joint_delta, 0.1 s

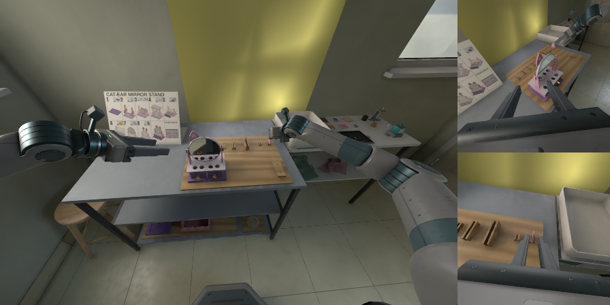R joints 65 45 -68 97 -141 66 53, 802 -285 88, 71 2 -71, 3 -100 0, 24. L joints 78 73 -73 136 69 -46 -151, 568 224 238, 60 -54 -59, -66 -75 1, 70. Torso joints 618. Base. Head -3 42. Camera 138 -4 590, 74 -4 -67, -5 -100 0

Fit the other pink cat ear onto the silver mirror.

R494485497462495477488500 L500500500500500500500500 B500500500 E501500
